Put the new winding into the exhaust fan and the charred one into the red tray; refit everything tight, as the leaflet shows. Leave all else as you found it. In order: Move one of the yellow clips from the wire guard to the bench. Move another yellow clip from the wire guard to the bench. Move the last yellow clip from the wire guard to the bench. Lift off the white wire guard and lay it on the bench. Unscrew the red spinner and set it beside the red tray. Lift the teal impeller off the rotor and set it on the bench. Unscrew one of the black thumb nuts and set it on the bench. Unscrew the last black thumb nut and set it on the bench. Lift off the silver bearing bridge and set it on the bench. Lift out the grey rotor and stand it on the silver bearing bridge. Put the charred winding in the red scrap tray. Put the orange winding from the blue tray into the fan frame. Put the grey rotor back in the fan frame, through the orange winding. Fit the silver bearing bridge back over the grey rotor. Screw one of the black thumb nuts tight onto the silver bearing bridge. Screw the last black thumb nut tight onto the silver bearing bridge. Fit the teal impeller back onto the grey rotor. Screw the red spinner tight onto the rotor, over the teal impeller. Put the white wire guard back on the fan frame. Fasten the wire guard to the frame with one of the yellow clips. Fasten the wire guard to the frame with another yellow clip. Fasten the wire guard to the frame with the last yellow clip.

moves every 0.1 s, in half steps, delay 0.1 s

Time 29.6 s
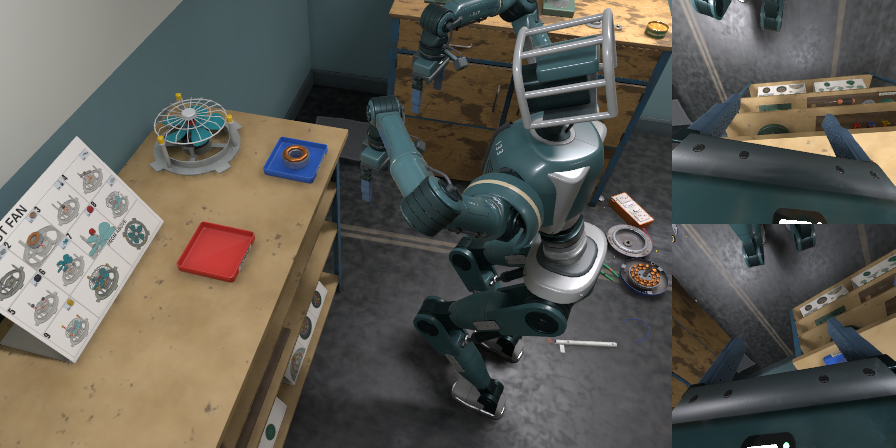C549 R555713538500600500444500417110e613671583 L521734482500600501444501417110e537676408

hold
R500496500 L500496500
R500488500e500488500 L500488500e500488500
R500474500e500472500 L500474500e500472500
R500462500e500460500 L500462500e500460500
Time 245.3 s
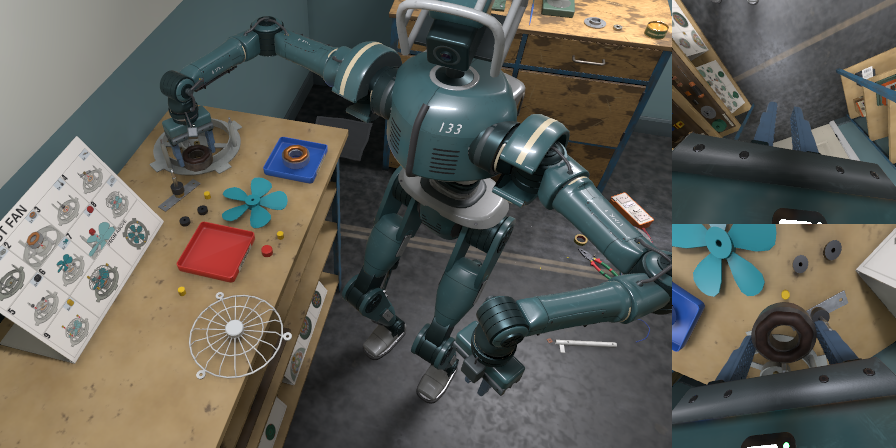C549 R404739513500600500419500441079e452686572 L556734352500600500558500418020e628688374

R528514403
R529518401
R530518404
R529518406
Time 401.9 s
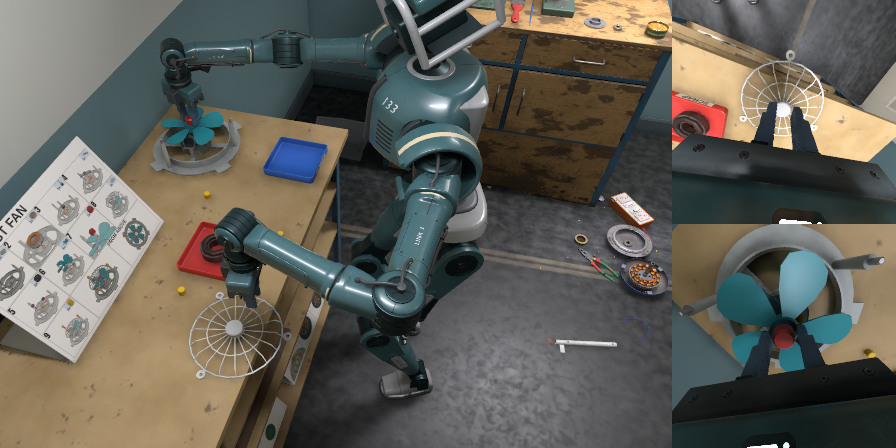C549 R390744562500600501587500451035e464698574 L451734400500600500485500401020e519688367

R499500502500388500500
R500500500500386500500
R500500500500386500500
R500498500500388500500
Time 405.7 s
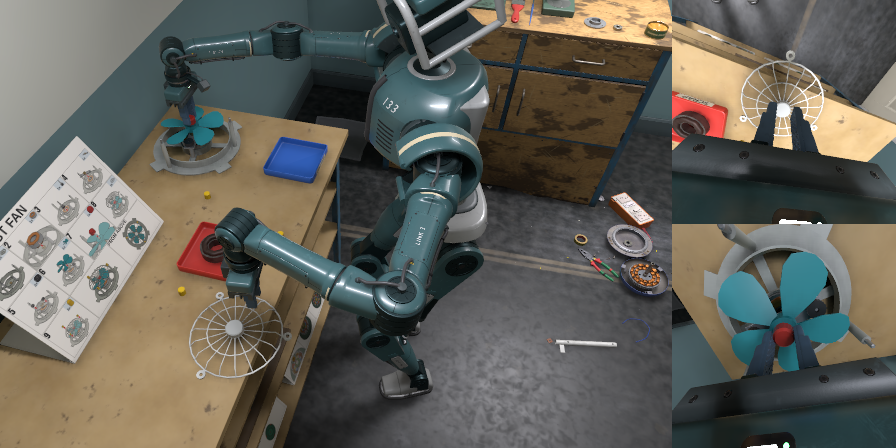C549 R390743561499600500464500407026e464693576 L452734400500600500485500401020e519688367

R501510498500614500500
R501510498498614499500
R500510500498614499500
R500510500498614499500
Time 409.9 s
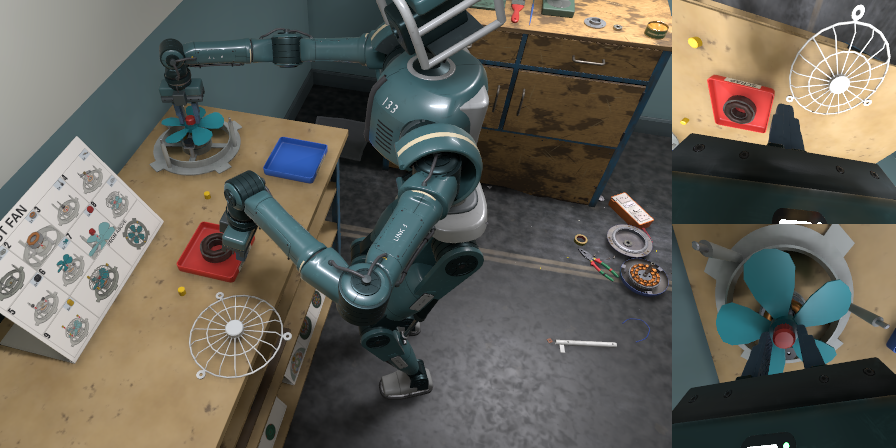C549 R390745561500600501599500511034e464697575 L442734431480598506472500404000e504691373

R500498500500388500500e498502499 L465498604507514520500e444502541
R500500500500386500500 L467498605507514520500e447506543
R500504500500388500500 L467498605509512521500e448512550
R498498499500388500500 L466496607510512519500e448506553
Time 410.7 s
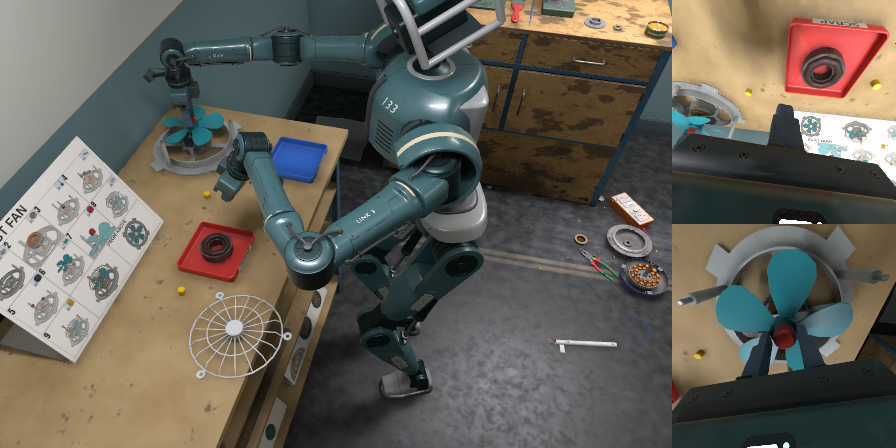C549 R390744561500600501485499599034e464696575 L428733475456587522455500411000e482694395

R502500501500388500500 L468496606510512519500
R500500500501388498500 L467496605512512519500
R500498500501386498500 L467496605512512519500
R498498499500386500500 L467496605512514519500
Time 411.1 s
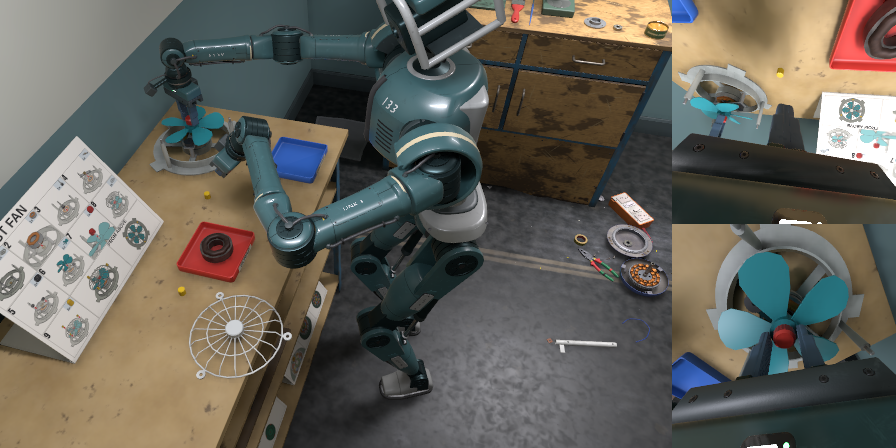C549 R390744562500600501419499558034e464695576 L421732498448579532447500415000e474696409

R500500500500388500500 L468496606512514519500
R502500501500388500500 L468498606513512517500
R500498500501388498500 L468496606513512517500
R500498500501388498500 L471496599512512516500
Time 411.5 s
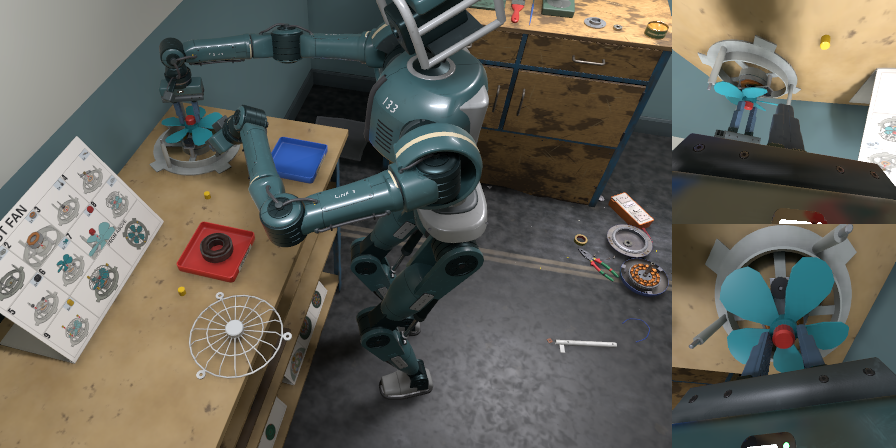C549 R390744561499600500402499481034e464695577 L415731520442569544439500420000e470699424

R500500500499388497500 L480498562507508511500
R500500500498388499500
R500498500500388500500 L498500499
R501498498500394500500
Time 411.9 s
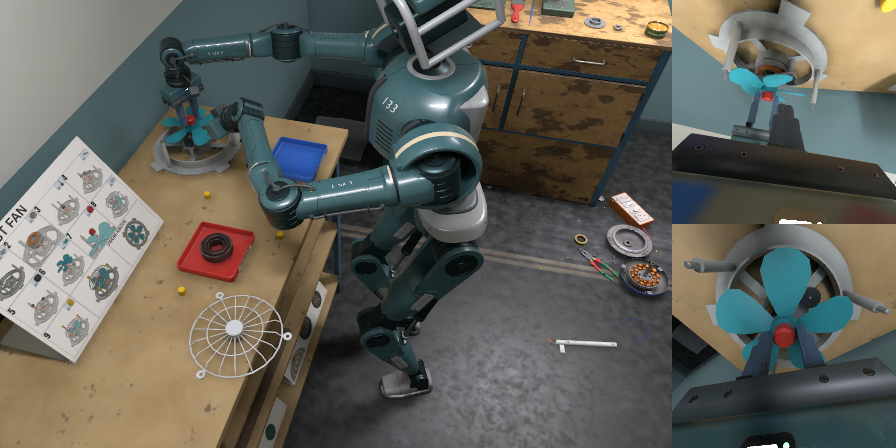C549 R390744562500600500446500416034e464693576 L411731534440562551435499424000e468701435

R500500500500432500500
R500500500500474500500
R500500500
R500500500500500500466
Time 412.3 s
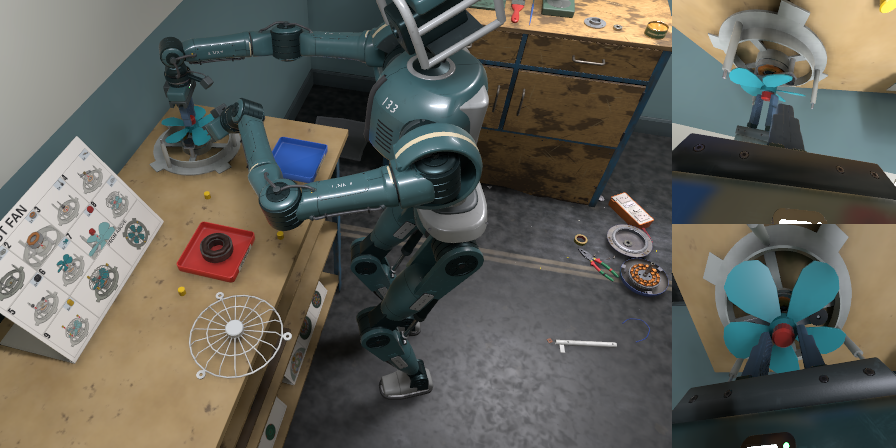C549 R390744561500600500493500400034e464693577 L411731534440562551435499424000e468701435

hold
hold
hold
hold
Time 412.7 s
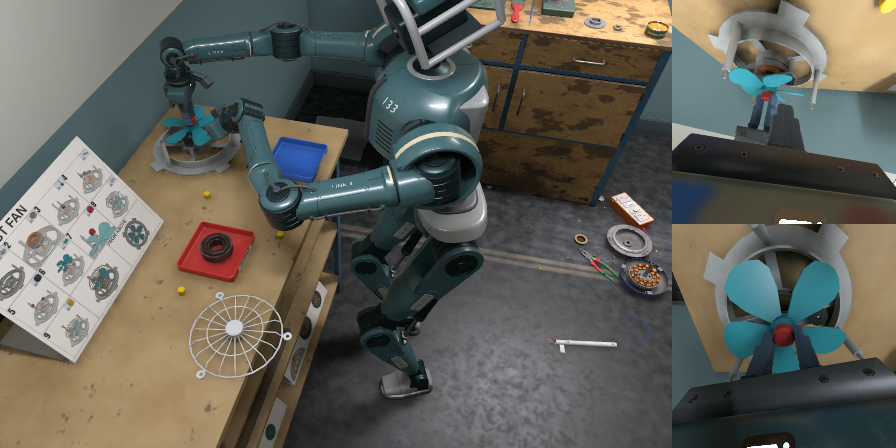C549 R390744561500600500494500400027e464693577 L411731534440562551435499424000e468701434

hold
R500504500
R500508500500508500500
R500508500500546500500
R500508500500586500500
R500510500500608500500
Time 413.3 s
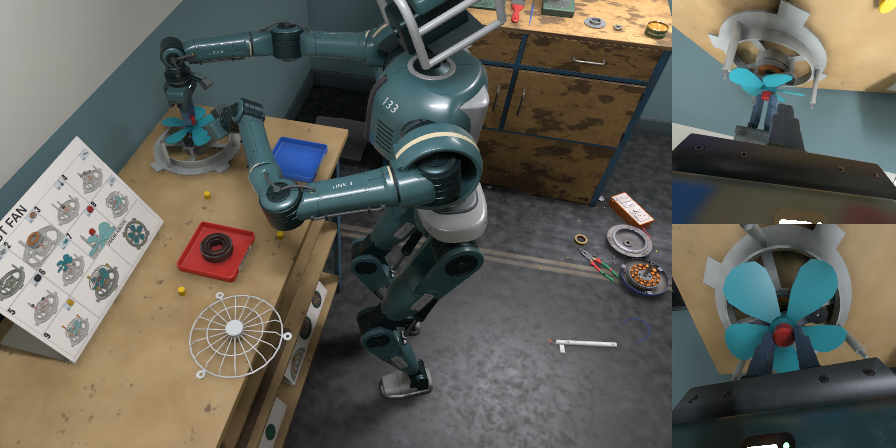C549 R390744561499600500481500402027e464693576 L411731534440561551435499424000e468701434

R500510500500612500500
R500508500500614500500
R500508500498614499500
R500508500498614499500
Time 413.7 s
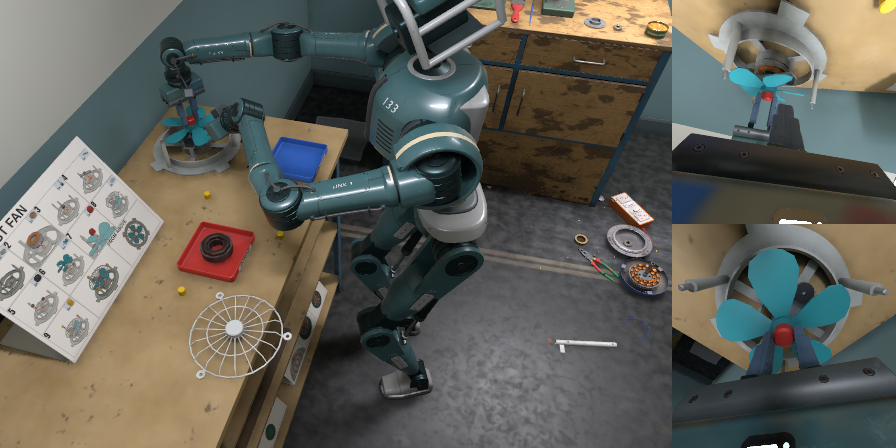C549 R390744561499600501418500443027e464693576 L411731534440561551435499424000e468701434

R501508498500614500500e500516496
R501508498500614500500e501514498
R500508500499614502500
R498508499497614501500
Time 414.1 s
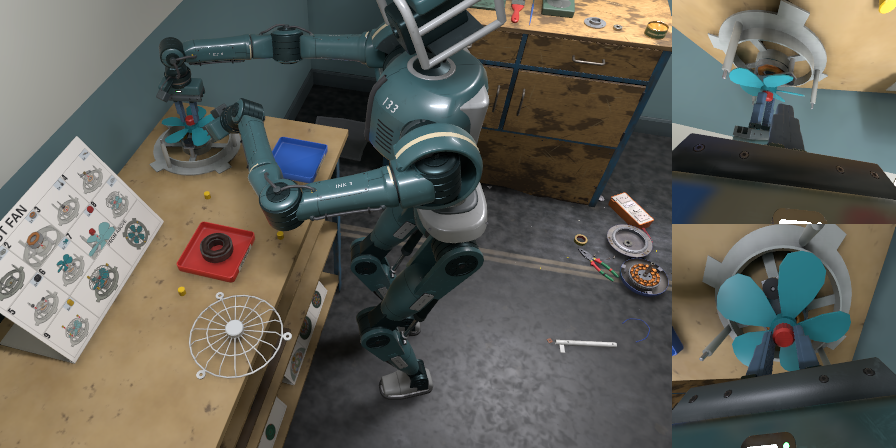C549 R390744561500600501402499520027e464695576 L411731534440562551435499424000e468701434

R498508499497614501500
R498508499500614500500
R500508500500614500500
R500508500499614502500
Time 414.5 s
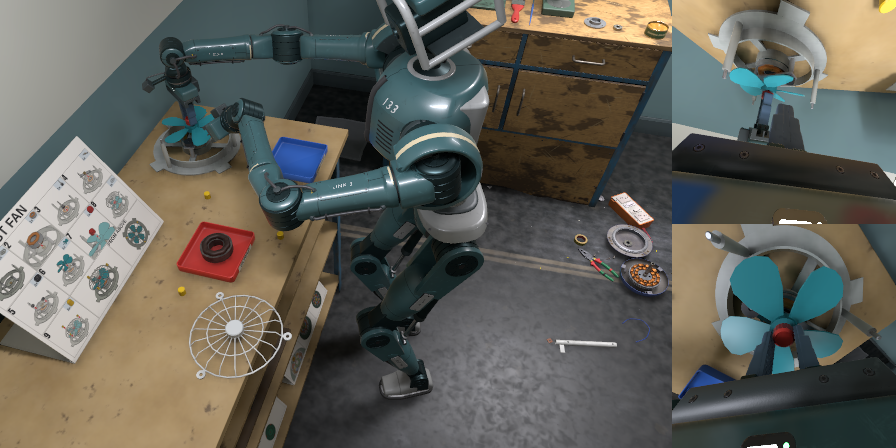C549 R390744561500600501447499585027e464695575 L411731534440561551435499424000e468701434

R500508500499614502500
R498508499499614502500
R498508499500614500500
R498508499500614500500
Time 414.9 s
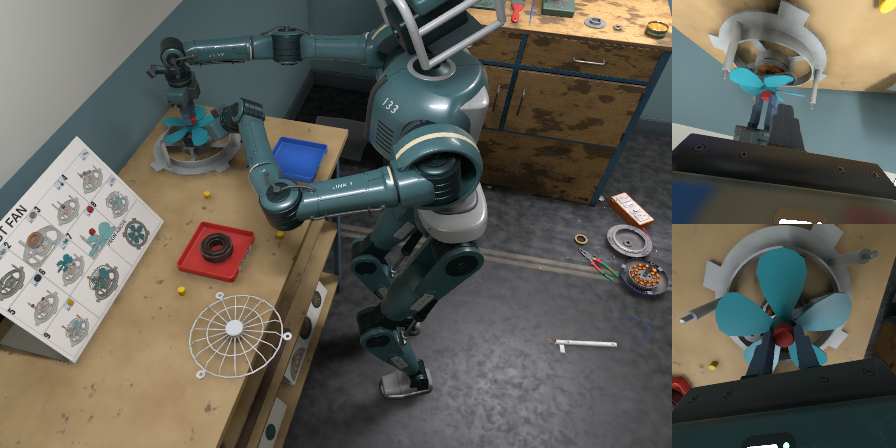C549 R390744561500600501525499597027e464696576 L411731534440561551435499424000e468701434

R498508499499616502500
R498508499499614502500
R498508499499614502500
R498508499499614502500
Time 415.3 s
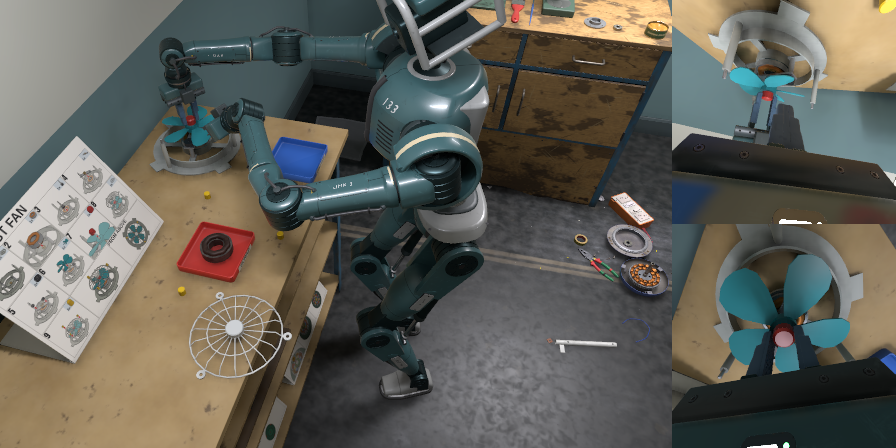C549 R390744561500600501587499549027e464696575 L411731534440561551435499424000e468701434

R498508499499614502500e504516498
R498508499499614502500
R498508499499614502500
R498508499499614502500
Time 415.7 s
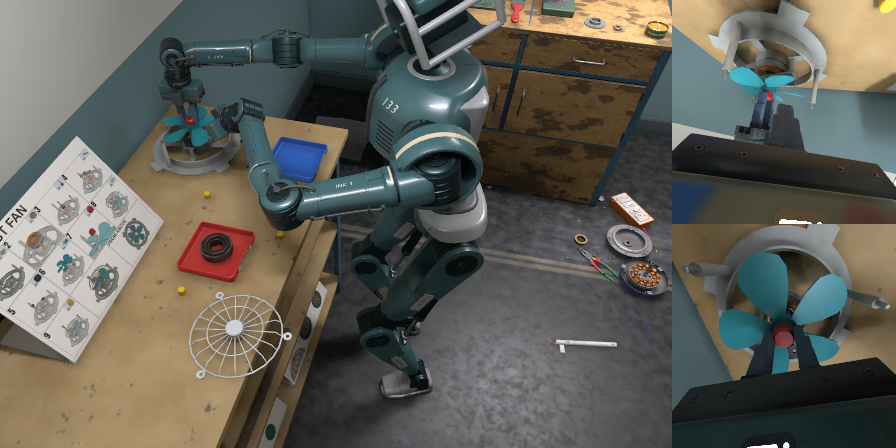C549 R390744561500600501596500471027e464698574 L411731534440561551435499424000e468701434

R498508499499606502510
R497508501499570502508
hold
hold
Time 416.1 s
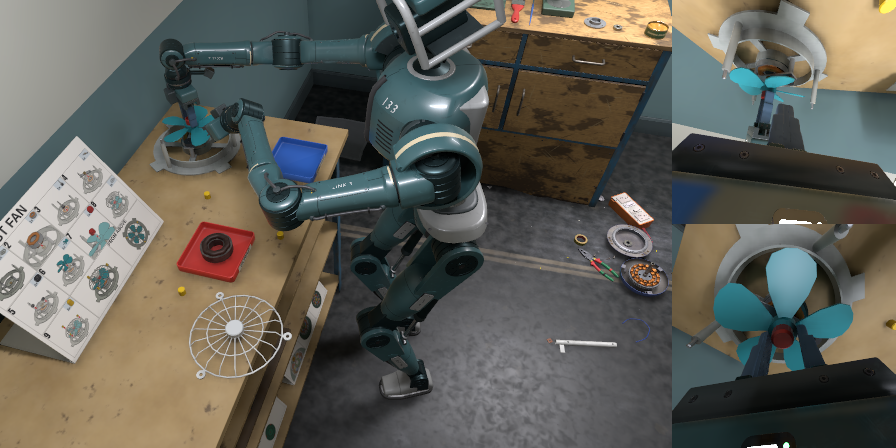C549 R390745561500600500555500416035e464699574 L411731534440562551435499424000e468701434

R500500500500500500500
R500500500
hold
hold
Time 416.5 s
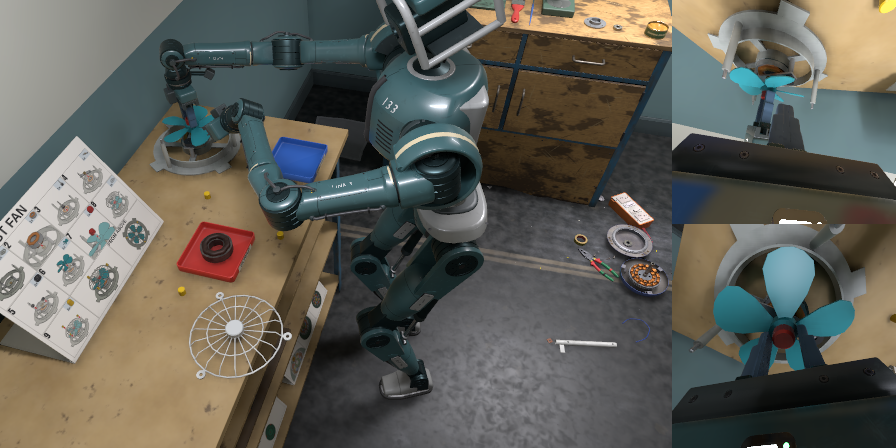C549 R390745561500600500553500415035e464699574 L411731534440562551435499424000e468701434

hold
R500500500500456500500
R500500500500410500500
R500500500500388500500
R500500500500388500500
